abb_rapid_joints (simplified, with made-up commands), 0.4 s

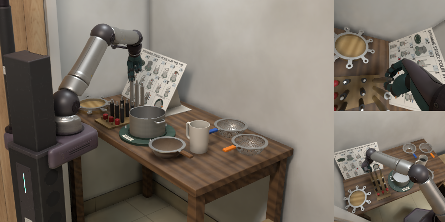R joints -9 52 10 52 3 57 -30, 693 197 193, -18 -17 -97, 72 65 -25, 14, tips 15 33 124, 24 62 126, 6 62 125, -9 40 59, -21 39 53. Torso joints 609. Base. Camera -1103 -1334 937, 75 55 -36, 59 -81 1
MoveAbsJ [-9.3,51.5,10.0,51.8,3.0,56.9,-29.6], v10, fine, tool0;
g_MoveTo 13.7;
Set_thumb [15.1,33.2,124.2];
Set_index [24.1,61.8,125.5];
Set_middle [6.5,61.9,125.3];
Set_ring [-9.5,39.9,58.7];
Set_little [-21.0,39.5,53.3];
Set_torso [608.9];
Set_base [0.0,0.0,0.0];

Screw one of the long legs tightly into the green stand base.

MoveAbsJ [-6.5,40.7,12.6,56.0,5.2,61.5,-32.3], v300, fine, tool0;
g_MoveTo 0.0;
Set_thumb [16.2,43.0,121.5];
Set_index [23.1,56.8,124.2];
Set_middle [5.5,56.3,122.4];
Set_ring [-10.5,41.1,56.4];
Set_little [-20.9,40.4,52.1];
Set_base [-0.2,-0.1,0.0];
